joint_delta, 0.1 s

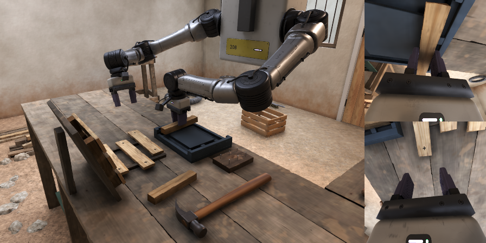R joints 53 49 -57 98 -99 82 -44, 534 -258 138, 4 33 -94, 99 -11 0, 60. L joints 64 5 -91 95 -111 90 84, 391 -88 66, -8 1 -100, -11 -99 0, 29. Torso joints 384. Base. Camera 1063 655 493, -62 -67 -40, -73 68 -1

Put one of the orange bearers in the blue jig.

L497495497493496496499471 B500500500
